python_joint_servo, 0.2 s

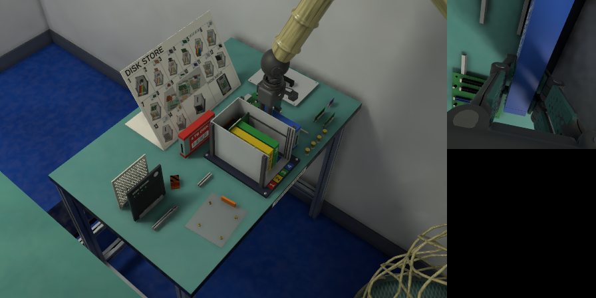R joints 133 28 -5 109 -37 -24 -135, 655 -444 74, 0 0 -100, 56 83 0, 26. Torso joints 695. Base. Camera 699 627 1187, 6 -63 -77, -99 -10 0
arm.servo_j([2.328, 0.481, -0.089, 1.907, -0.654, -0.422, -2.353])
arm.gripper.move(0.026)
torso.move(0.695)
base.move(0.000, 0.000, 0.000)

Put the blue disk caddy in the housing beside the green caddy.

arm.servo_j([2.329, 0.481, -0.089, 1.908, -0.654, -0.422, -2.353])
arm.gripper.move(0.000)
